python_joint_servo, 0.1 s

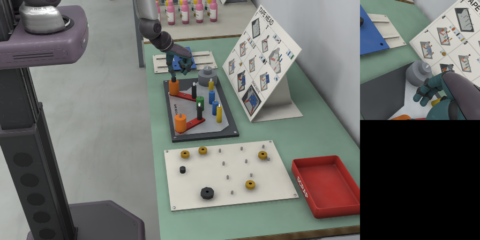R joints -37 64 -13 116 -9 -36 19, 445 197 99, -1 -1 -100, 90 43 -1, 28, tips 15 25 124, 24 68 125, 6 69 126, -10 40 66, -21 39 59. Torso joints 907. Base. Camera 330 -1174 845, 7 82 -57, 99 -11 -3
arm.servo_j([-0.651, 1.111, -0.219, 2.025, -0.160, -0.623, 0.329])
arm.gripper.move(0.028)
arm.move_thumb(0.015, 0.025, 0.124)
arm.move_index(0.024, 0.068, 0.125)
arm.move_middle(0.006, 0.069, 0.126)
arm.move_ring(-0.010, 0.040, 0.066)
arm.move_little(-0.021, 0.039, 0.059)
torso.move(0.907)
base.move(0.000, 0.000, 0.000)

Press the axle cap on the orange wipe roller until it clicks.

arm.servo_j([-0.660, 1.095, -0.225, 2.062, -0.151, -0.653, 0.323])
arm.move_ring(-0.010, 0.041, 0.066)
arm.move_little(-0.021, 0.040, 0.059)
